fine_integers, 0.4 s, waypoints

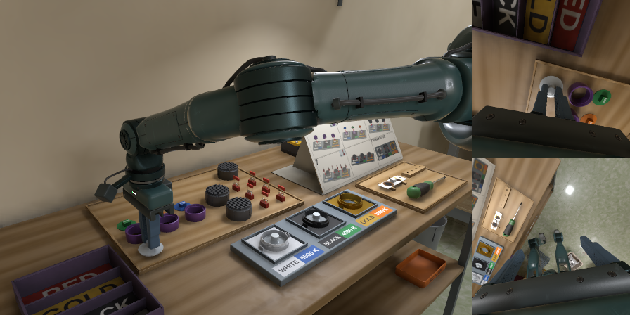R 399 -119 312, 0 0 -100, 0 -100 0, 110. L 96 731 38, 0 1 -100, 71 71 1, 15. Base. Camera -494 521 447, 93 7 -37, 8 -100 1
39908,-11901,31170,31416,7,-3,11000,9637,73078,3762,-12008,-29026,-101,1474,0,0,0

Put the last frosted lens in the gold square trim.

39898,-11933,31174,31420,6,-1,11000,11621,69149,8333,-11989,-29021,-97,982,-3,0,-5
